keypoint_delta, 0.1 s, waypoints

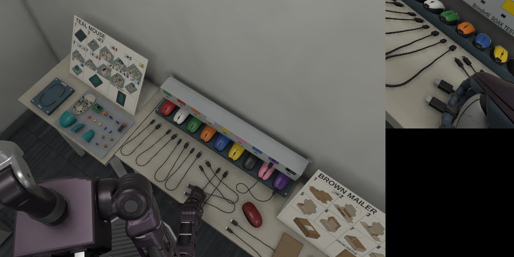R 20 1296 308, -15 99 8, 47 0 88, 5, tips 15 26 90, 15 52 92, 6 36 62, -8 34 55, -18 33 50. Base. Camera 1293, 2 90 43, 100 -2 0

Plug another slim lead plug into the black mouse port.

R500500500498500494500500503t500500500i500501500m500500499r500500500l501500500 B500500500
